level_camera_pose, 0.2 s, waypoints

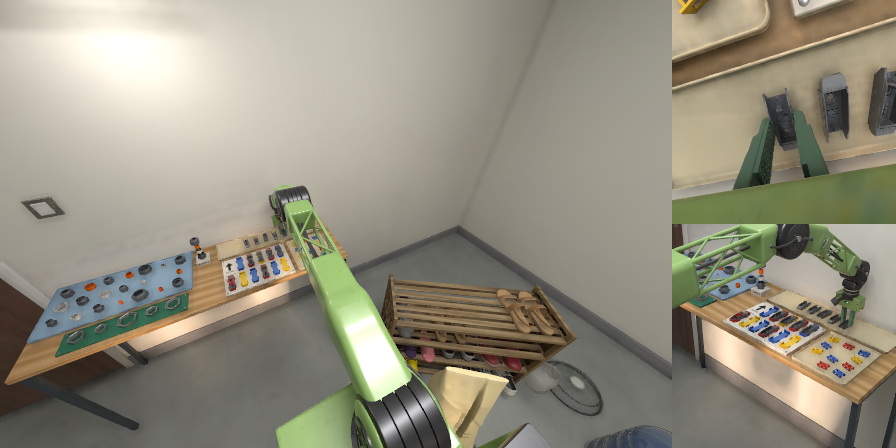R -334 921 1105, 0 100 0, -90 0 -44, 25. Base. Camera 930, 0 61 79, 100 0 0
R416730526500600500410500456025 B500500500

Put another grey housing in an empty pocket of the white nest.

R416730526500600500410500456022
